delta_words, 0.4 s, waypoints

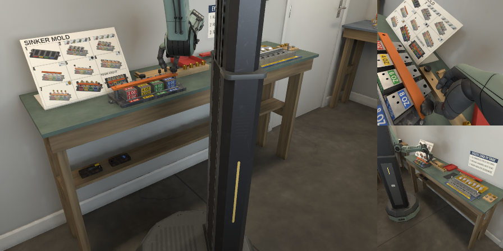R -97 468 1430, -2 100 1, -87 -3 49, 32, tips 17 35 147, 31 86 150, 8 86 150, -13 48 80. Base. Camera 1420, 0 49 87, 100 1 0

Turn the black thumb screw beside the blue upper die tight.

R right 15 up 1 near 32 tipaway 0 open 13t500486502i500501500r500501500 B500500500
